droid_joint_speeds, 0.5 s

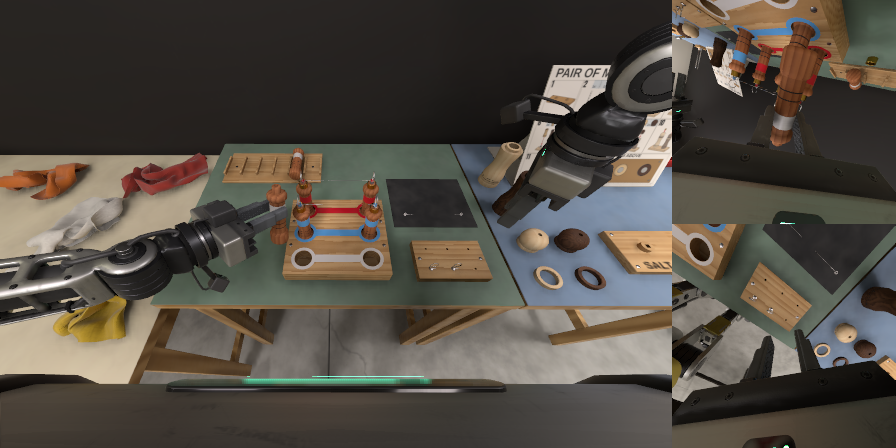R joints 92 75 -86 126 94 -94 2, 341 -290 197, 0 0 -100, 77 -64 0, 30. L joints 41 75 -81 139 -31 -24 -84, 374 114 163, 69 -66 -28, 66 74 -12, 27. Torso joints 476. Base. Head 0 55. Camera 112 0 489, 57 0 -82, 0 -100 0

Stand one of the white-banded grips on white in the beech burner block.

[0.00, 0.00, 0.00, 0.00, 0.00, 0.00, 0.00, 0.73, -0.92, -0.30, 0.46, -0.28, -2.01, 0.02, 1.16, 1.00, -0.001, 0.000, 0.000, 0.000, 0.00, 0.00]
